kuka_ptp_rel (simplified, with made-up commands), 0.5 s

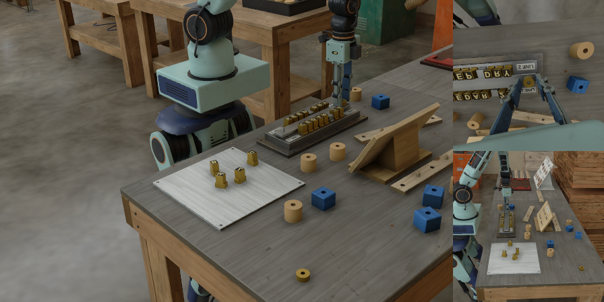R joints -15 31 44 126 -38 35 -106, 264 302 63, 0 1 -100, -20 98 1, 38. Torso joints 400. Base. Camera 1247 -875 704, -71 53 -47, 62 78 -7

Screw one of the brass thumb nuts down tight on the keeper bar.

PTP_REL {A1 1.41, A2 0.75, A3 1.77, A4 -0.04, A5 -1.65, A6 0.79, A7 -6.93}
GRIP(0.0)
